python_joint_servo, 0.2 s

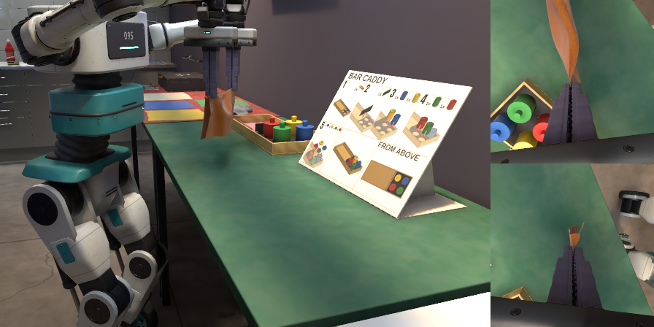R joints 108 24 -88 99 -72 96 -12, 413 -61 211, 0 0 -100, -100 2 0, 2. L joints 102 34 -81 104 105 -103 -19, 414 125 209, -1 -1 -100, -100 2 1, 2. Torso joints 362. Base. Camera 793 -1124 361, -25 92 -29, 96 26 1
right.servo_j([1.892, 0.411, -1.535, 1.728, -1.249, 1.682, -0.208])
right.gripper.move(0.002)
left.servo_j([1.785, 0.595, -1.410, 1.819, 1.829, -1.792, -0.324])
left.gripper.move(0.002)
torso.move(0.362)
base.move(0.000, 0.000, 0.000)

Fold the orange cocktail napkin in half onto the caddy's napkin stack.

right.servo_j([1.900, 0.392, -1.531, 1.737, -1.238, 1.679, -0.153])
right.gripper.move(0.000)
left.servo_j([1.787, 0.615, -1.405, 1.834, 1.828, -1.804, -0.354])
left.gripper.move(0.004)
